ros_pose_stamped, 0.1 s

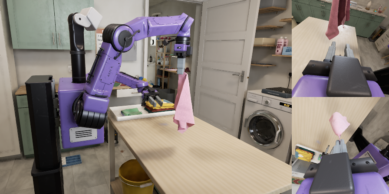R 490 -155 1249, 0 -1 -100, -74 -67 0, 2. L 469 31 1043, 8 -95 -29, -100 -8 0, 31. Base. Camera -8 -959 1357, 37 90 -24, 93 -37 2
right_pose: {position: {x: 0.4905, y: -0.1555, z: 1.2488}, orientation: {x: 0.914, y: -0.406, z: 0.002, w: 0.003}}
right_gripper: {position: 0.0025}
left_pose: {position: {x: 0.4691, y: 0.0307, z: 1.0432}, orientation: {x: 0.590, y: -0.544, z: 0.438, w: 0.405}}
left_gripper: {position: 0.0311}
base: {forward: 0.0000, left: 0.0000, turn_left: 0.000}

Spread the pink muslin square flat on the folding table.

right_pose: {position: {x: 0.4906, y: -0.1561, z: 1.2488}, orientation: {x: 0.914, y: -0.407, z: 0.001, w: 0.003}}
right_gripper: {position: 0.0000}
left_pose: {position: {x: 0.4747, y: -0.0223, z: 1.0417}, orientation: {x: 0.562, y: -0.557, z: 0.436, w: 0.428}}
